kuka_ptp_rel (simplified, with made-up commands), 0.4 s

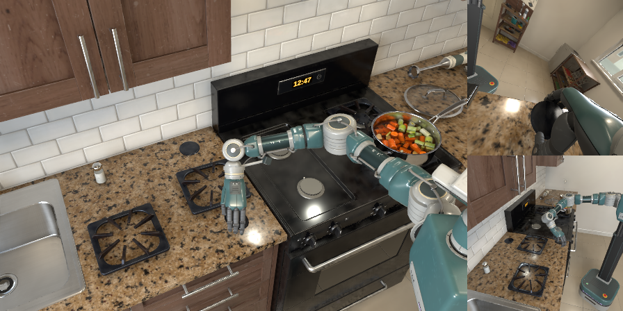R joints 78 60 -88 69 -50 79 85, 535 -306 80, 0 9 -100, -10 99 9, 70, tips 17 12 109, 22 100 126, 3 94 128, -13 90 124, -21 39 60. Torso joints 776. Base. Camera 485 526 1166, 6 -72 -70, -100 -8 0

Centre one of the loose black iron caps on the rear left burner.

PTP_REL {A1 -2.73, A2 10.54, A3 1.11, A4 2.56, A5 2.31, A6 -6.44, A7 5.00}
GRIP(55.2)
